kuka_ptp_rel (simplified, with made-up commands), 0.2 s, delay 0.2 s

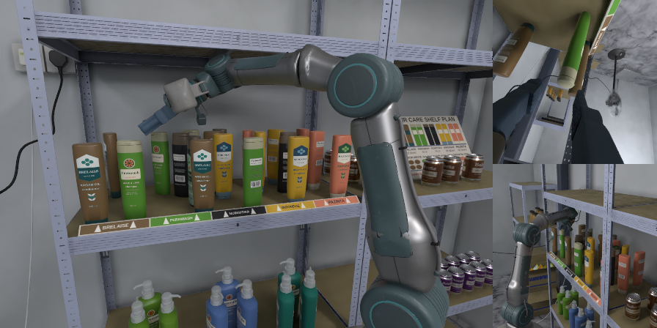R joints -31 10 79 50 64 -68, 456 452 1267, 3 82 -57, -100 4 0, 53. Torso joints 43. Base. Camera -295 408 1333, 93 -28 -22, -29 -96 1

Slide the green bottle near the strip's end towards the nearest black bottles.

PTP_REL {A1 -2.48, A2 1.98, A3 -1.96, A4 -5.23, A5 -0.36, A6 3.65}
